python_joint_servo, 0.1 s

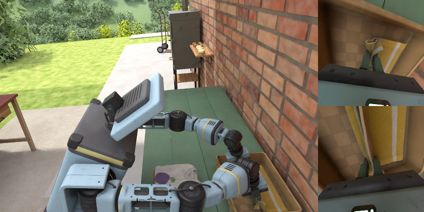R joints 113 7 -89 46 -105 74 -49, 714 -98 828, 26 -1 -97, 97 -1 26, 14. L joints 112 9 -88 48 74 -74 -48, 712 107 828, 26 1 -97, 97 1 26, 10. Torso joints 368. Base. Camera 348 -842 1717, -3 89 -45, 100 -1 -9
right.servo_j([1.966, 0.128, -1.551, 0.800, -1.839, 1.288, -0.851])
right.gripper.move(0.014)
left.servo_j([1.963, 0.157, -1.543, 0.837, 1.292, -1.296, -0.844])
left.gripper.move(0.010)
torso.move(0.368)
base.move(0.000, 0.000, 0.000)

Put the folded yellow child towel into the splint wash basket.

right.servo_j([1.973, 0.074, -1.537, 0.682, -1.796, 1.339, -0.929])
right.gripper.move(0.036)
left.servo_j([1.966, 0.114, -1.526, 0.740, 1.335, -1.343, -0.912])
left.gripper.move(0.036)
